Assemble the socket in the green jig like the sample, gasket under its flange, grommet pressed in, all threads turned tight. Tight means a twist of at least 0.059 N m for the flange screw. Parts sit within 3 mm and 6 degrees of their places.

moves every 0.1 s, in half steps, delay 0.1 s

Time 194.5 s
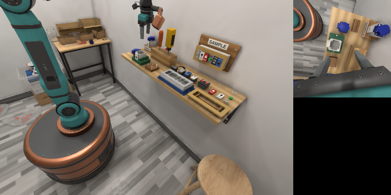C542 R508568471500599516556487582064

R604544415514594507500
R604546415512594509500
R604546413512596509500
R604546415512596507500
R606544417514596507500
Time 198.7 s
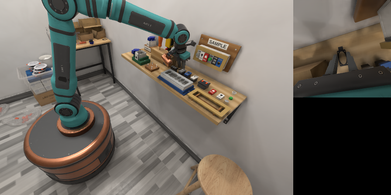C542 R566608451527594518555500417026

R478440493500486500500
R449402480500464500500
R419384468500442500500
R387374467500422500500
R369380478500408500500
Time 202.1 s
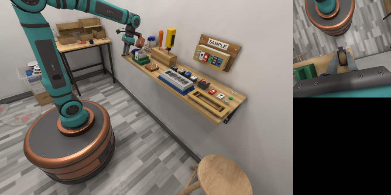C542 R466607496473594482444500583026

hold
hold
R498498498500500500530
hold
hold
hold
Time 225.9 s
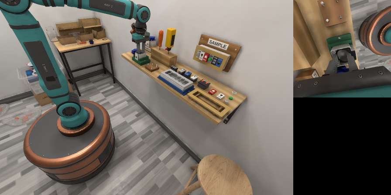C542 R497595472500600500421500439029

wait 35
R500498500
hold
hold
hold
hold
hold
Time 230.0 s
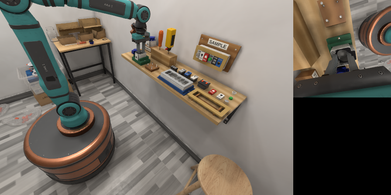C542 R497595472500600500421500439029

hold
hold
hold
hold
hold
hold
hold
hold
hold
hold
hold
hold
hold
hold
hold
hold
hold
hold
R500498500
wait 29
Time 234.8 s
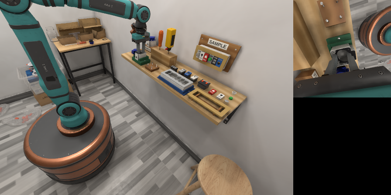C542 R497595472500600500421500439030

hold
hold
hold
hold
hold
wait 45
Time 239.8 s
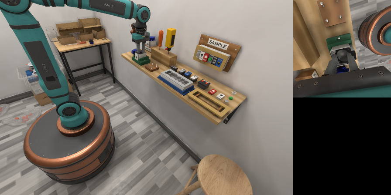C542 R497595472500600500421500439030

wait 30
R500498500
hold
hold
hold
hold
hold
hold
hold
hold
hold
hold
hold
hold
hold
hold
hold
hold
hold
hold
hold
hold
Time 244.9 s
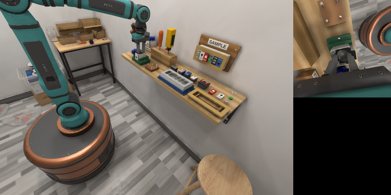C542 R497594472501600500421501439030

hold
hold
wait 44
R500500500500500500495
hold
hold
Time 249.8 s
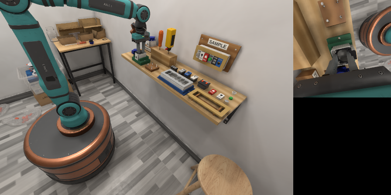C542 R497594472501600500421501439025

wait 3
R498494498500498500500
R500488498
R500488498502498500500
R500492498502498500517
R500496500
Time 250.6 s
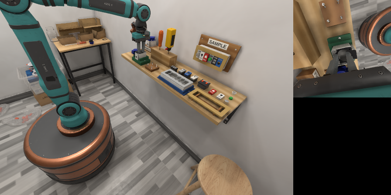C542 R497593472500600501421500438028

hold
hold
R500496500500500498500
hold
hold
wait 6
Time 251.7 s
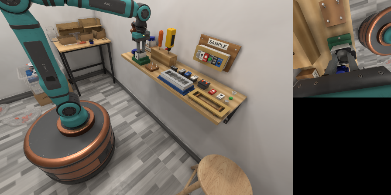C542 R497593472499600500421500438030

hold
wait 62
R500500500
hold
hold
R500498500
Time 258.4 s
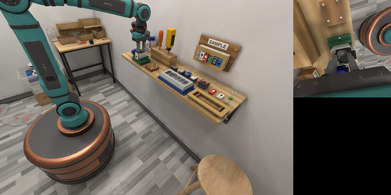C542 R497593472500600500421500438030

hold
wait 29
R500504500
R500506500
R500506500
hold
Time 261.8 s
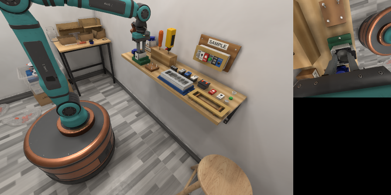C542 R497593472500600500421500438030

hold
hold
hold
R500500500500500500494
hold
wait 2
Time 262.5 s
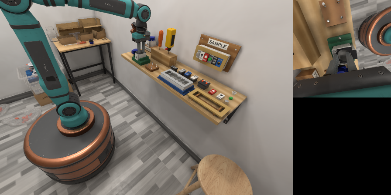C542 R497593472500600500421500438024

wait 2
R498496500502500498503
R500494500502500498503
R500492500
hold
R500496500
hold
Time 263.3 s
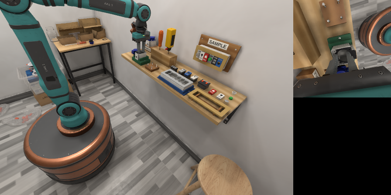C542 R497593472500600500421500438027

hold
hold
hold
R500498500500500498515
hold
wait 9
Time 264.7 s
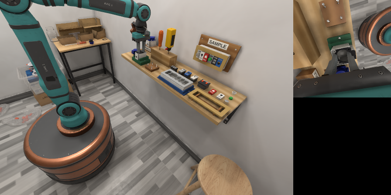C542 R497593472500600500421500438030

hold
hold
hold
hold
hold
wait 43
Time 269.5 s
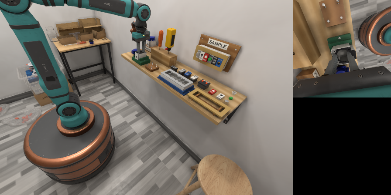C542 R497593472500600500421500438030

hold
hold
hold
hold
hold
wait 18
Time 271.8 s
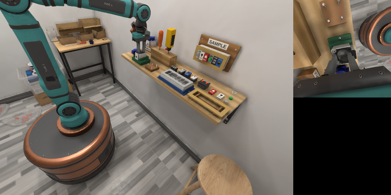C542 R498593472500600500421500438031

hold
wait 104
R500498498500500500493
hold
R496498498
hold
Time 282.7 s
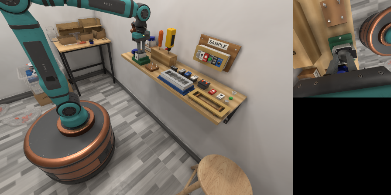C542 R498592472501600501421501438024

R498500500500500500500
R500502500
hold
R500500500500500500503
R496494498500500500503
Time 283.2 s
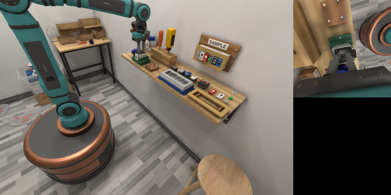C542 R498592472501600501421501438024

R494484496498502500500
R485482487
R475484481
R475492481
hold
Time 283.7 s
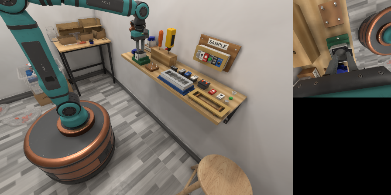C542 R494590470501600500421501439027

hold
hold
hold
R508500506500500500487
R517504515
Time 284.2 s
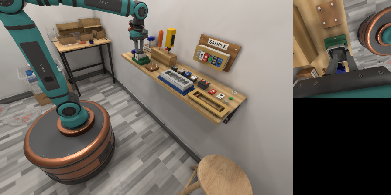C542 R494590470501600500421501439026

R517512515
R512518509
R504516502
R504508502
R506502504
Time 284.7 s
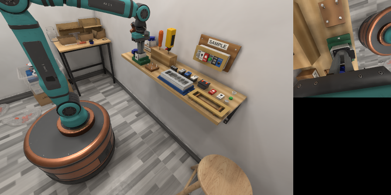C542 R497593472501600500421500439014

R506498506
R504498504
hold
hold
hold
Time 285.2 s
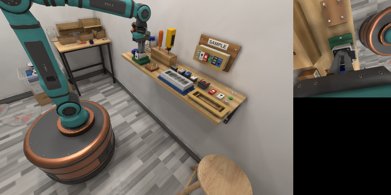C542 R498593473501600500421500439014

R496500498
R494500496
R494500494
R494500494
R492498494
R492498494
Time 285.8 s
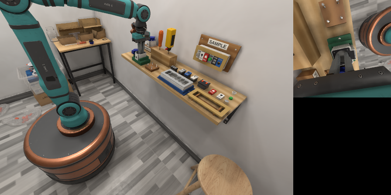C542 R497594472501600500421500439014

hold
hold
R498498498
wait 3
R500498500
R500498502
R502498502
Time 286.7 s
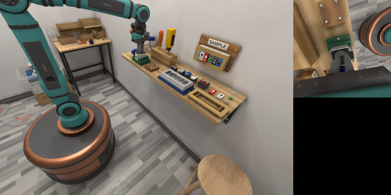C542 R497594471501600500421500439014

R502496504
hold
R502498502
hold
R500498500
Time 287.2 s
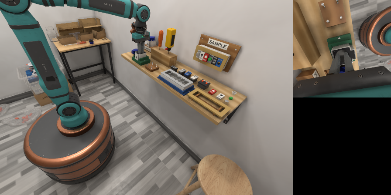C542 R497594472501600500421500439014

hold
hold
R496498498
R496496498
R494488498
R496476498
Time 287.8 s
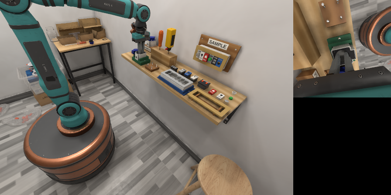C542 R497594472501600500421500439014

R496462502504506500500
R494454506510514498500
R487464517522530497500
R481478527532546496503
R476492537542562496500
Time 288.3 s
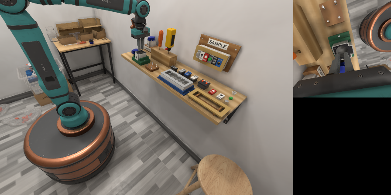C542 R496587474502600507415506448016

R476496541550572494512
R476498543554578495500
R476502543556580493513
R478506543556582495500
R478512541556582493507
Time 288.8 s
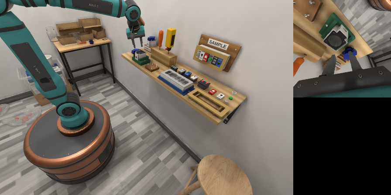C542 R492586482516592535402518498042

R478516539556580493500
R478520537554578493508
R480520531550572494500
R483520527544564494504
R487514519536550496500
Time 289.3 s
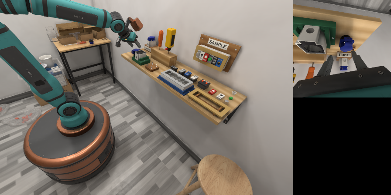C542 R488591491549571550423509563061

R489510516526536495500
R492504508516522497500
hold
hold
R498498500
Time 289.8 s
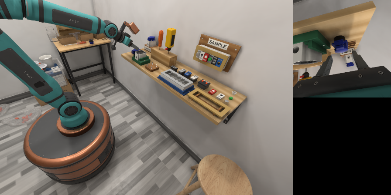C542 R486593494562562548439500579061

hold
R500500500
R504508504
R510520508
R514526511
R514526511500500500497
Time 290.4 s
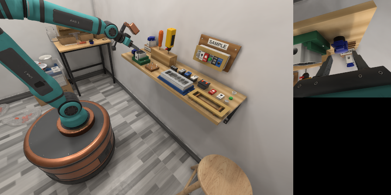C542 R487595495562562548439500579061

R510520508
R508516506
R504510504
hold
hold
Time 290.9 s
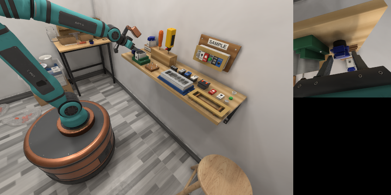C542 R489599496562562548439500579058

hold
R498496498500500500493
hold
R498496498500500500493
R498498500500500500493
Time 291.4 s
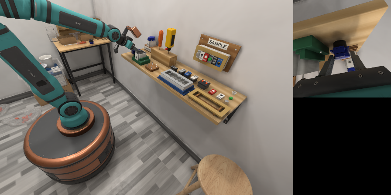C542 R489599496562562548439500579048

R498498500500500500493
hold
R500498500500500500493
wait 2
R502470494
R509436484
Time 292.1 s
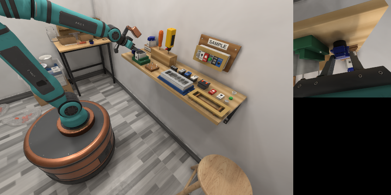C542 R490599496562563548439500579045

R522398467
R534380450
R542396424
R543428406
R531478403
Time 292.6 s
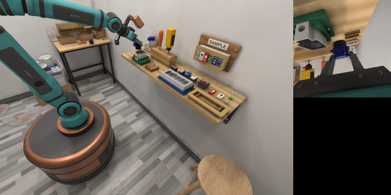C542 R495579487561563548439500579045

R518514417
R507526446
hold
hold
hold
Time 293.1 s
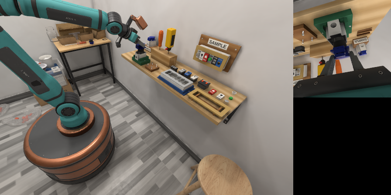C542 R499580473562562548439500579045

hold
R498504498
R498510498500498500500
R500516498
R500516500
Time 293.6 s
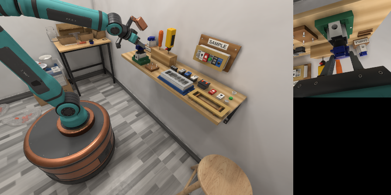C542 R499582473561563548438500579045

R498518500
R498520500
R498522498
R500522500
R498518500
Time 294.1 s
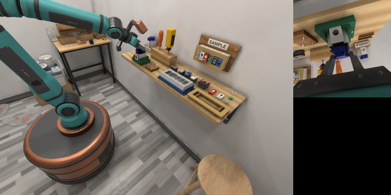C542 R499587473561563548438500579045

R498512500
R498506500
hold
hold
R500500500498500502500
R498496500
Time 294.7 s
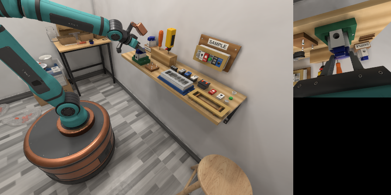C542 R499588473561562548438500579045

R498496500498500504500
R498496498498500504500
R498496498
R498496498498500502500
hold
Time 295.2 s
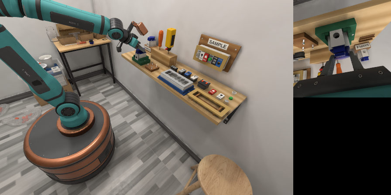C542 R499588473560565547438500579045

hold
hold
hold
R498498500498500502500
R498502500
R498504500
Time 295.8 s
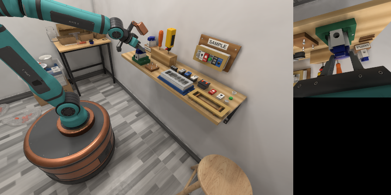C542 R499588473559566547438500579045

hold
hold
R498500498
hold
hold
R498498500
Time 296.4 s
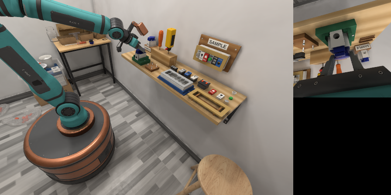C542 R499589473559566547438500579045

R498496500
R498496498
hold
hold
R498500500
R498500500
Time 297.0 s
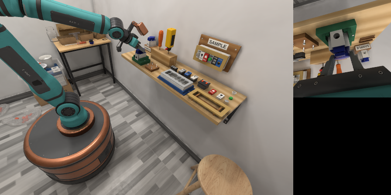C542 R499589473559566546438500579045

hold
hold
R498498498500500500511
hold
hold
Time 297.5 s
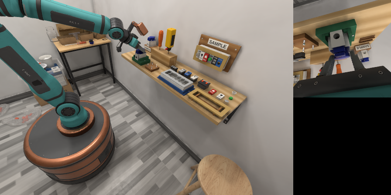C542 R499589473559566547438500579056

R498498500
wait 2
R492478496
R488462491502502500500
R492454492508512504500
R502462492518524509500
R518466491529540517500
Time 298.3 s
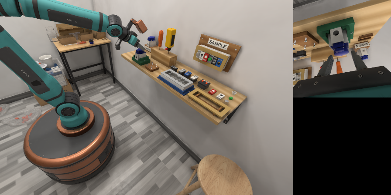C542 R497583472560566546441497581056

R533468482541554522496
R554472465549564526500
R577478448555572529493
R602488429557574531500
R618498414557576531492
